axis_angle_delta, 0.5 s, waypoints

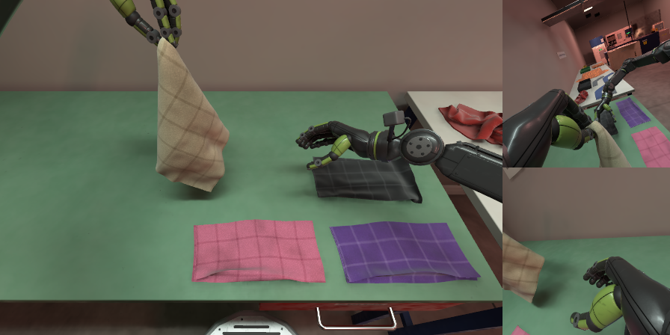R 483 -130 975, -13 81 -57, 98 18 2, 60, tips 15 9 125, 21 84 126, 4 84 125, -13 85 122, -28 87 109. L 498 134 1226, -26 -46 -85, -16 89 -43, 0, tips 14 -36 125, 21 -49 125, 4 -49 126, -13 -47 122, -27 -49 110. Base. Head 0 52. Camera 99 0 1404, 62 0 -79, 0 -100 0

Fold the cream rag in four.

right position: -0.1 1.5 -0.6; rotation: 0.81 0.43 0.40 2.5; thumb: 0.0 0.1 0.0; index: 0.0 0.0 0.0; middle: 0.0 0.0 0.0; ring: 0.0 0.0 0.0
left position: 0.0 0.0 0.0; thumb: 0.3 -2.0 -0.7; index: -0.1 1.0 -0.4; middle: 0.0 0.5 -0.3; ring: 0.0 -0.1 0.0; little: 0.0 0.0 0.0
base: 0.0 0.0 0.0
head: -0.1 0.0
